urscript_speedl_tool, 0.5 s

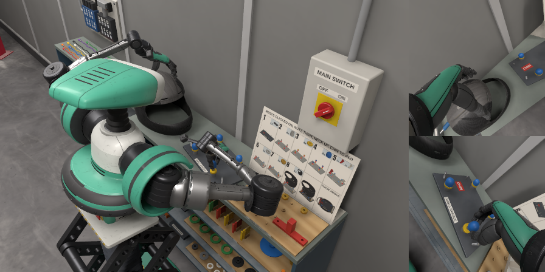R 36 1008 1088, 1 100 0, 41 0 91, 19, tips 14 27 124, 24 62 126, 6 60 125, -10 43 56, -22 42 51. L -185 784 1400, -1 100 0, -86 -1 -51, 96, tips 15 12 123, 21 -106 124, 4 -106 125, -13 -107 122, -28 -104 102. Base. Camera 1095, 0 62 78, 100 0 0

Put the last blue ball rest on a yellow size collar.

speedl(in_tool([0.003, 0.000, 0.025, 0.00, 0.00, 0.00]), a=5) # right
rq_move(243) # right
set_thumb([0.000, 0.000, 0.000]) # right
set_index([0.000, 0.000, 0.000]) # right
set_middle([0.000, 0.000, 0.000]) # right
set_ring([0.000, 0.000, 0.000]) # right
set_little([0.000, 0.000, 0.000]) # right
speedl(in_tool([0.000, 0.000, 0.000, 0.00, 0.00, 0.00]), a=5) # left
rq_move(0) # left
set_thumb([0.000, 0.000, 0.000]) # left
set_index([0.000, 0.000, 0.000]) # left
set_middle([0.000, 0.000, 0.000]) # left
set_ring([0.000, 0.000, 0.000]) # left
set_little([0.000, 0.000, 0.000]) # left
set_base([0.000, 0.000, 0.000])
